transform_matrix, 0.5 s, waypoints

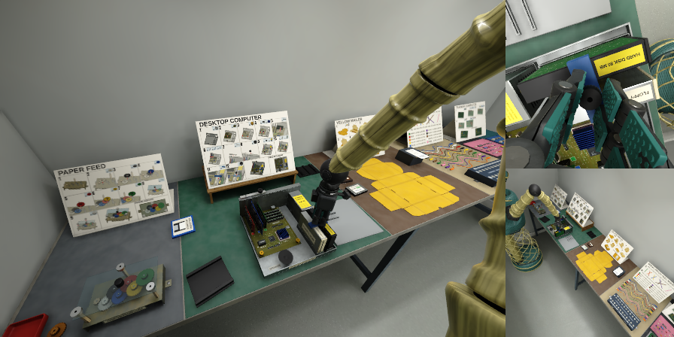R 577 -361 138, 0 0 -100, -90 44 0, 21. Base. Head -10 35. Camera 137 -15 726, 81 -14 -57, -17 -98 0
matrix: -0.442 -0.897 -0.001 0.577 -0.897 0.442 0.004 -0.361 -0.003 0.003 -1.000 0.138; gripper: 0.021
base: 0.000 0.000 0.000
head: -0.174 0.612

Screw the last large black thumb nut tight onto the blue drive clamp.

matrix: -0.437 -0.899 -0.001 0.577 -0.899 0.437 0.005 -0.360 -0.004 0.003 -1.000 0.138; gripper: 0.032
head: -0.172 0.611
